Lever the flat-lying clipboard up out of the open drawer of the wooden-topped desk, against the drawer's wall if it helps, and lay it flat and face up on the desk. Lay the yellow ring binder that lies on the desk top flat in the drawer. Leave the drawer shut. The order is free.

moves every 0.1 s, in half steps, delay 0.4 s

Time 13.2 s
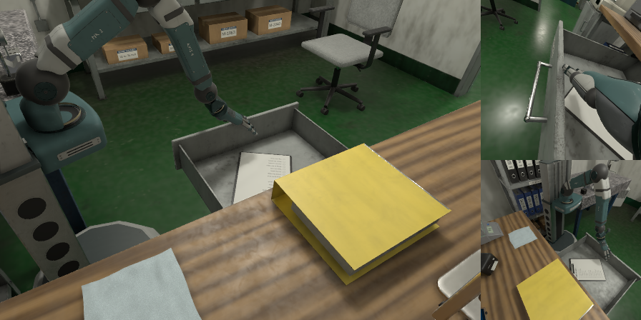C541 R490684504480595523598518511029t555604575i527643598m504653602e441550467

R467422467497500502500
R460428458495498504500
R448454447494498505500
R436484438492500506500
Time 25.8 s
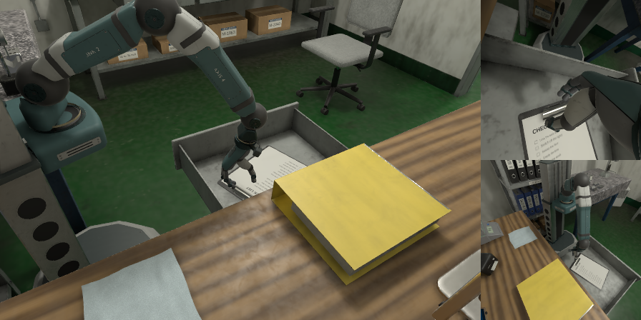C541 R504685436539592494408539504054t515512625i521582626m504582625e455557437

R500542497
R500552497
R502548499
R500536500
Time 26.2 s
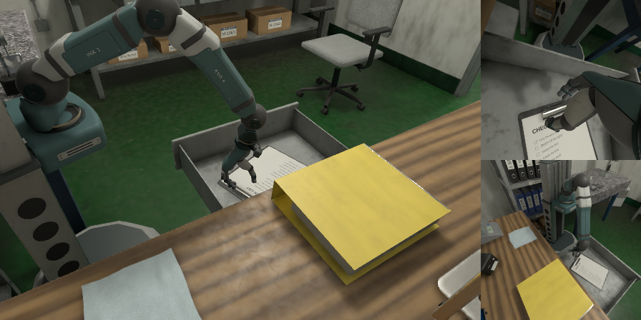C541 R505686436539592494408539504054t515512625i521582626m504582625e455558437

R498528501
R502524503
R511514514500498500500
R515504529500494500500
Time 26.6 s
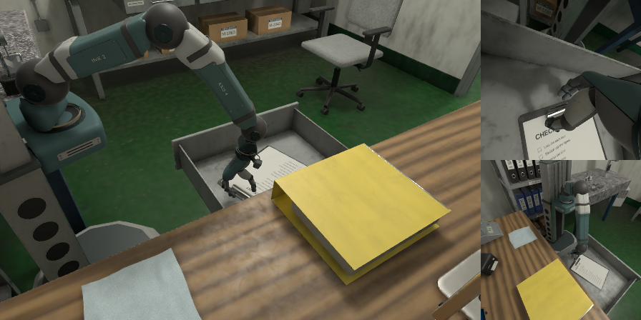C541 R505695436539592494408539504054t515512625i521582626m504582625e459565437

R519500544500490500500
R515502552500488500500
R513502553500488497500
R513500556500488497500
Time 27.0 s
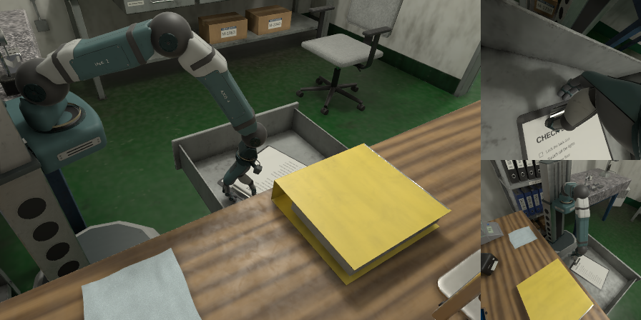C541 R506700437539592494408539504054t515512625i521581625m504582625e460569438

R515500555500490500500
R515502555500490500500
R513502553500488500500i500501500
R513500553500488500500
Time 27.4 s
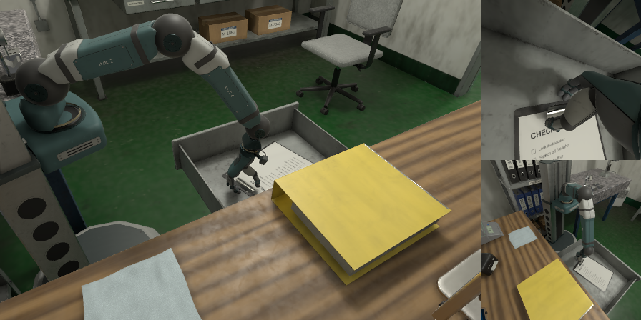C541 R509700448539592498408539496054t515512625i521581625m504582625e460572444

R513502553500490500500
R512502551500490497500i500501500
R513502546500492497500
R513502543500492500500m499500500
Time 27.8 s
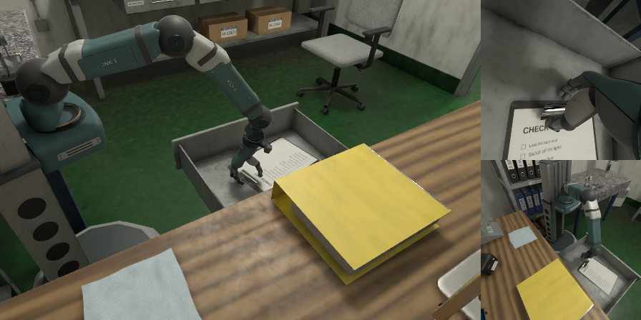C541 R512700460539592501409539489054t515512625i521581625m504582625e460575452

R511502540500492500500
R510502535500494497500
R508502529500496497500
R504502525500496497500i500499500m500496500
